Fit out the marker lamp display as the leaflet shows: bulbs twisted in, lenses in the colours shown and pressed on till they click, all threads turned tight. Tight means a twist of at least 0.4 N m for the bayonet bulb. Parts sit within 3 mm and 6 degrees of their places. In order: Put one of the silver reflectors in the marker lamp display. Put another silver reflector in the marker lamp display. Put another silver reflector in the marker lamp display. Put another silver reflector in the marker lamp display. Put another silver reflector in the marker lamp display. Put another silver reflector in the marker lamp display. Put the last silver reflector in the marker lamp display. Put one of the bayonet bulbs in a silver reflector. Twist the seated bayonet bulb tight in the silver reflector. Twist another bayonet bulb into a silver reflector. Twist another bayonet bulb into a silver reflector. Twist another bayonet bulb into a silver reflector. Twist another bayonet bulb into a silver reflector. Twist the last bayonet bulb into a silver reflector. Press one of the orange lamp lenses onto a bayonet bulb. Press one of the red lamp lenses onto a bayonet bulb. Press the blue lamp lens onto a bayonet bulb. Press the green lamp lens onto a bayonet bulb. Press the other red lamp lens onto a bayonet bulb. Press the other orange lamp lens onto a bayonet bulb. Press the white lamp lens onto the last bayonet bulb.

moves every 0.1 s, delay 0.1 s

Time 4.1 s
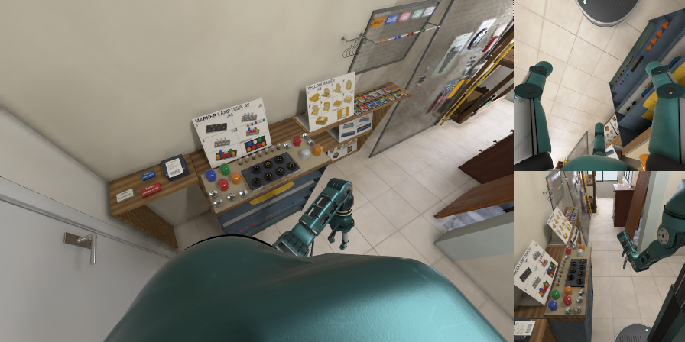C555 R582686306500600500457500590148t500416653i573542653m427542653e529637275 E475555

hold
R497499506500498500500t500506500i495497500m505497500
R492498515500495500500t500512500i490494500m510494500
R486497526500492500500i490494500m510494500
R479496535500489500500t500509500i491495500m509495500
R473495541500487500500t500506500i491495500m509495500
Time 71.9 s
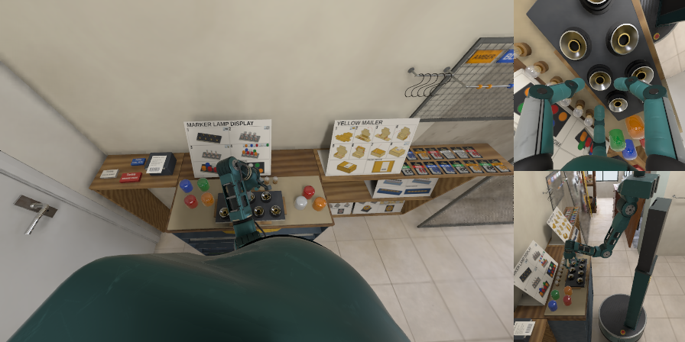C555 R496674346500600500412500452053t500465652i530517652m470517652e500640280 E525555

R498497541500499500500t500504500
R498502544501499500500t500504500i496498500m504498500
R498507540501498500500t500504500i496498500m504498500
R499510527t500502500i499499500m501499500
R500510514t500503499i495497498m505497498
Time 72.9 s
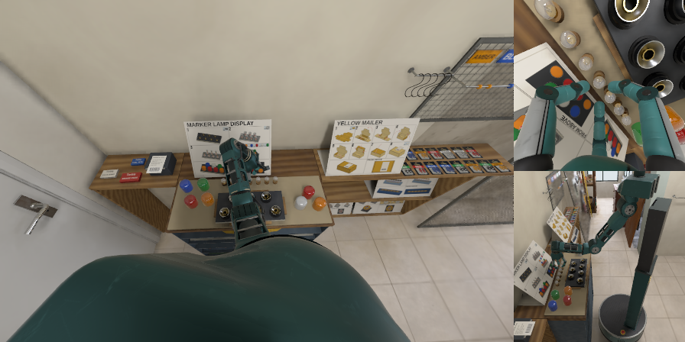C555 R495677368500600500414500450026t500477650i517510650m482510650e497630296 E525555

R500511500500498500500t500496502i506504503m495503503
R500520500500497500500
R501522500
R501518500t500502500i498499500m502499500
R500511500t500508500i492495500m507496500
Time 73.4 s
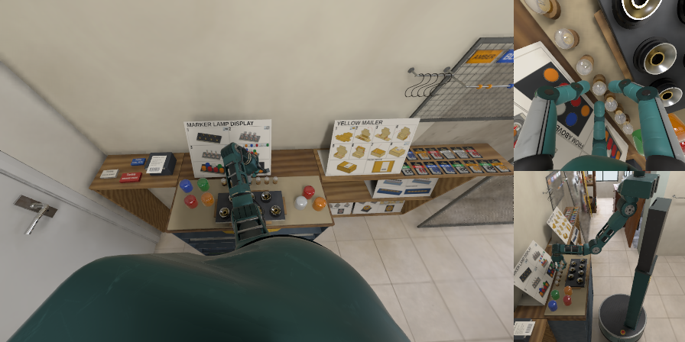C555 R495685368500600500415500447035t500474652i522513653m478513652e498631295 E525555

R500504500t500511500i490494500m509495500
R500501500t500502500i496498499m504498499
Rt500508497i489493494m512493494
Rt500515491i479488486m521488486
Rt500520489i475486483m525485483
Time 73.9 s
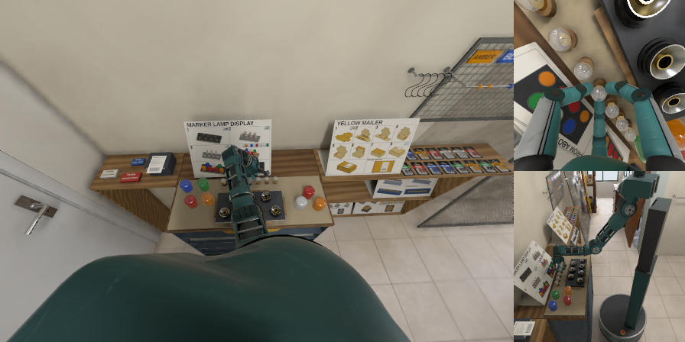C555 R496687368500600500415500447020t500481652i516509652m484509652e498631295 E525555

R500498500
R499490500
R499480499500499500500
R499473496500496500500
R499472492500493500500
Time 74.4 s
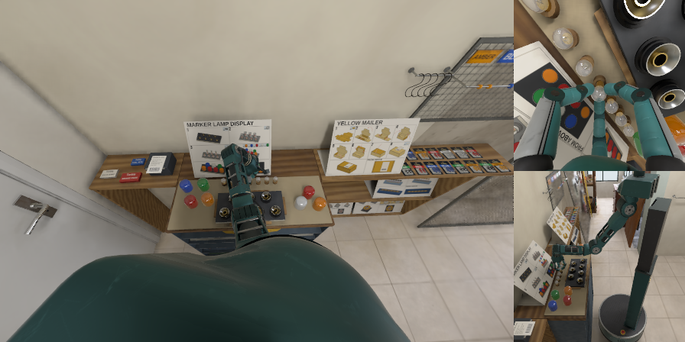C555 R495682368500600501416500446018t500482651i515509651m485509651e498631294 E525555

R498479485500488500500
R496489478499484500500
R496496475499482499500
R496498474500482500500
R495499474500482500500
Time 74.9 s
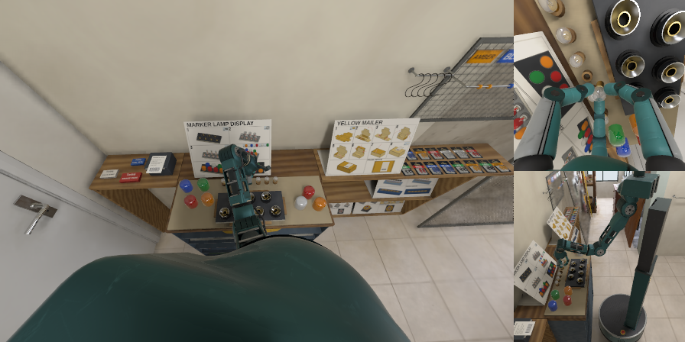C555 R494674358500600500432501426018t500482651i515509651m485509651e499638283 E525555

R495500475500482500500
R496501476500482500500
R496501475499482500500
R496500475499482500500
R496500476500482500500
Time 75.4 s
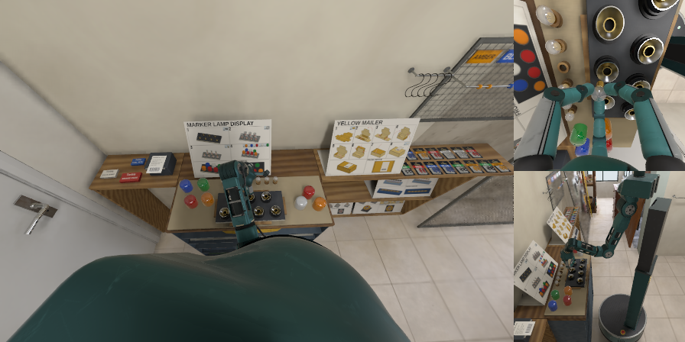C555 R491674344501600500461500408018t500482651i515509651m485509651e503644270 E525555

R495500476500482501500
R495500475499483501500
R496500476499483500500
R496501477500482500500
R496502479500483500500
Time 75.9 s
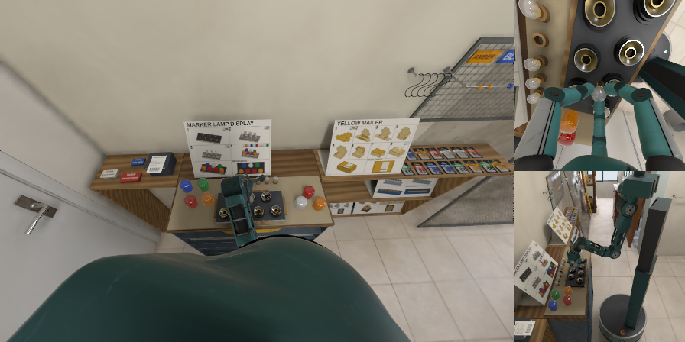C555 R489674331500600500493500400018t500482651i515509651m485509651e507647257 E525555

R497504481500486500500
R498507488499491500500i477486485m523486485
R499508495499496501500
R500506499
hold
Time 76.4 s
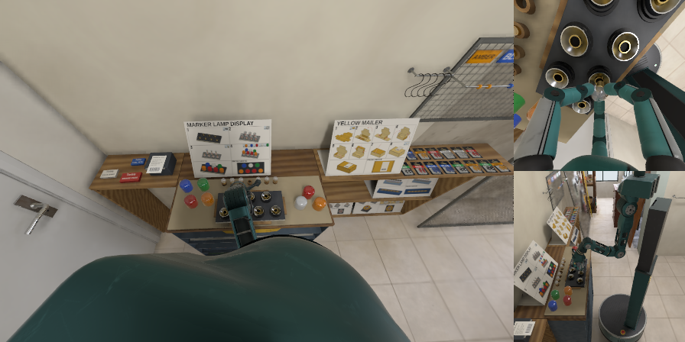C555 R488677324500600500511500401018t500482651i515509651m485509651e509648251 E525555

R500501500500500500500
hold
hold
R500502500
R499504500
R499506500
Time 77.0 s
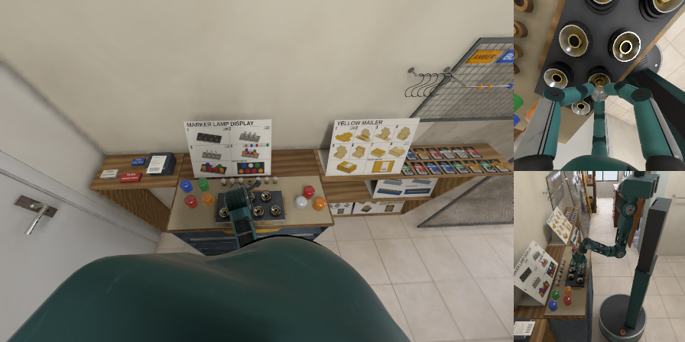C555 R488678324500600500511500401018t500482651i515509651m485509651e509648250 E525555

R500506500
R500505500t500519490i478486485m523486485
R501506499i478486485m523486485
R501506499i478486485m523486485
R501505499i478486485m523486485
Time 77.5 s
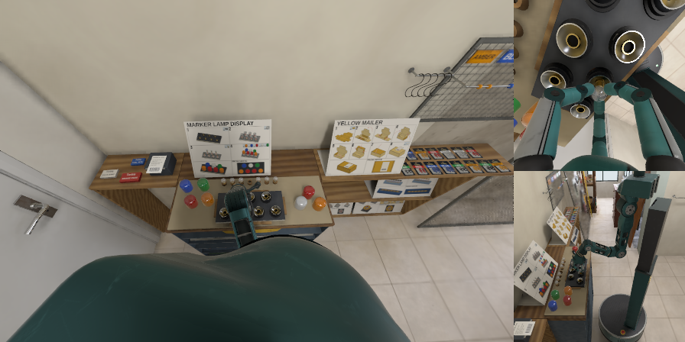C555 R488681324500600500511500401018t500482651i515509651m485509651e509648249 E525555

R500504499i478486485m523486485
R500504500i478485485m523486485
R500505500500515500500i478485485m523485485
R500504500499536500500i478485485m523485485
R500504500499548499500i478485485m523485485
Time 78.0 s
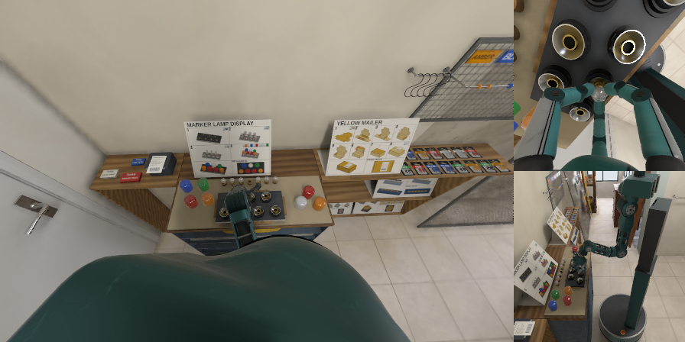C555 R488682325499600501496501400018t500482651i515509651m485509651e509648250 E525555

R500504500499552499500i478485485m523485485
R500504500499552500500i478485485m523485485
R500504500499551500500t500517491i480487487m521487487
R500502500499537499500t500508496i490494495m510494495
R500499500499517499500t500499500i500500501m500500501
